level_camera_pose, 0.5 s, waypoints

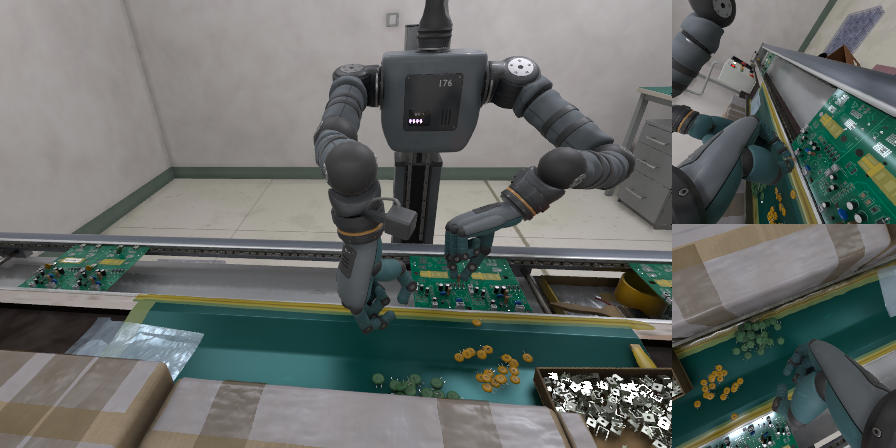R 77 355 375, 66 73 20, -64 68 -35, 5, tips 18 33 107, 18 62 108, 6 43 74, -10 40 66, -22 39 59. L 197 376 480, -17 95 -27, 97 11 -23, 0, tips 15 -39 124, 17 -54 126, 7 -45 63, -10 -43 56, -22 -42 51. Camera 447, -2 49 87, 100 4 0
R519589344566573520436568465005t500500500i500500500m500500500r500500500l500500500 L549594370483595473597511477000t500500500i500500500m500500500r500500500l500500500

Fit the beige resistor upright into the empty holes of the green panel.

Rt500500499l500500499 L549594370482595473596511476000t501490497i502510496
